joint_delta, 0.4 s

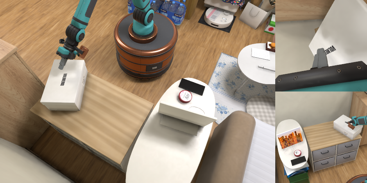R joints 11 14 119 -11 -2 -85, 839 -150 722, 74 -14 -66, -66 3 -75, 0. Camera 1209 577 1580, -45 -24 -86, -48 88 0

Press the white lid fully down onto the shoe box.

R477560385601740452501
